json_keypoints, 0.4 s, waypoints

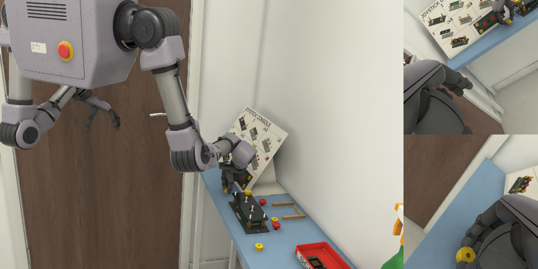R 448 -318 824, 0 -1 -100, 79 61 -1, 17, tips 15 29 124, 22 61 125, 5 61 125, -11 40 62, -27 37 56. L 320 190 1019, 0 0 -100, -70 72 0, 96, tips 15 12 123, 26 -105 124, 5 -106 125, -16 -106 122, -40 -102 103. Base. Camera -721 -684 1484, 87 37 -34, 41 -91 6
{"right": {"points": [448.5, -316.8, 944.5, 433.5, -329.0, 824.6, 462.8, -306.2, 824.3], "thumb": [15.1, 28.8, 124.1], "index": [21.7, 61.0, 125.4], "middle": [5.0, 60.9, 125.4], "ring": [-11.4, 40.1, 61.6], "little": [-27.0, 37.2, 56.0]}, "left": {"points": [319.9, 190.4, 1138.6, 279.5, 231.6, 1018.5, 360.3, 148.4, 1018.7], "thumb": [15.0, 12.0, 123.1], "index": [25.9, -105.4, 124.4], "middle": [5.0, -106.2, 125.3], "ring": [-16.1, -106.4, 121.7], "little": [-39.7, -102.0, 103.2]}, "base": [0.0, 0.0, 0.000]}

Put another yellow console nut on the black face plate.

{"right": {"points": [422.2, -339.6, 987.7, 416.2, -349.3, 867.7, 426.8, -329.6, 867.7], "thumb": [17.0, 46.7, 118.7], "index": [20.7, 51.1, 122.3], "middle": [5.0, 51.0, 122.1], "ring": [-11.4, 41.1, 57.0], "little": [-27.0, 38.2, 52.9]}, "left": {"points": [319.9, 190.0, 1138.6, 279.4, 231.1, 1018.4, 360.3, 147.9, 1018.7]}, "base": [0.0, -0.1, 0.000]}
